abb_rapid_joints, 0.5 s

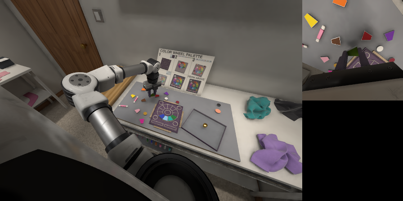R joints -78 106 101 98 76 77 -74, 695 263 848, 0 1 -100, 83 -55 0, 32. Torso joints 572. Base. Camera 239 36 1361, 59 30 -75, 46 -89 0
MoveAbsJ [-77.8,105.8,101.2,98.3,76.2,77.1,-73.9], vmax, fine, tool0;
g_MoveTo 32.0;
Set_torso [572.0];
Set_base [0.0,0.0,0.0];

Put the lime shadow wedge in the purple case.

MoveAbsJ [-73.3,105.4,97.8,115.4,79.0,76.9,-61.5], vmax, fine, tool0;
g_MoveTo 26.1;
Set_torso [571.0];
